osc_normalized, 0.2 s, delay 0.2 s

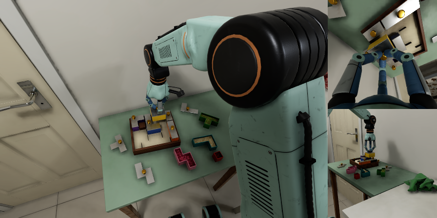R 491 117 126, -1 3 -100, -46 89 3, 8, tips 0 -9 145, 12 6 145, -12 7 145. Base. Camera 53 193 638, 63 -15 -76, -22 -97 0

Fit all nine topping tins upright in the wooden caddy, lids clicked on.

[0.001, 0.002, -0.090, 0.000, 0.000, 0.000, 0.60, 0.000, 0.000, 0.000, 0.000, 0.000, 0.000, 0.000, 0.000, 0.000, 0.000, 0.000, 0.000]
